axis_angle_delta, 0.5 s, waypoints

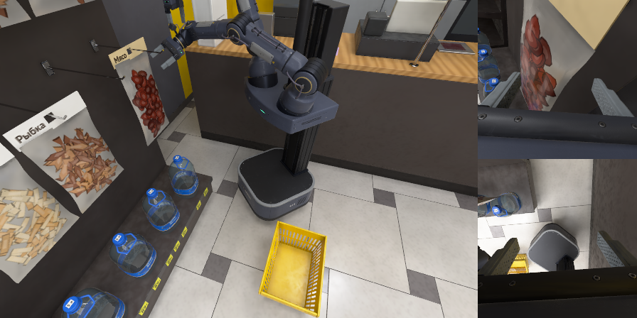R 378 -521 1150, 0 0 -100, -71 -71 0, 110. L 548 -324 1061, 90 11 -41, 21 -96 20, 100. Camera 665 821 1492, -29 -63 -72, -90 44 -2

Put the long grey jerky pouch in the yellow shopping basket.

left position: 5.9 0.2 0.2; rotation: 0.71 -0.25 -0.66 13.1
